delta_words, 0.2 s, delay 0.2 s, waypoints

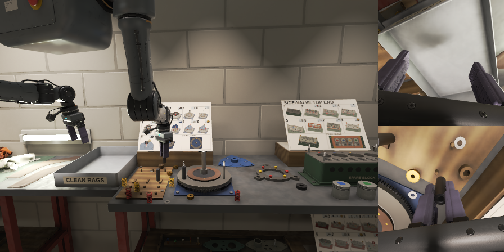R -133 329 1018, 0 100 0, -60 0 80, 17. L -505 212 915, 12 98 16, -80 0 60, 94. Base. Camera 419, 0 18 98, 100 2 0

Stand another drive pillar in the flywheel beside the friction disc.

R right 88 up 47 near 11 tipaway 0 close 17 L right 0 B500500500
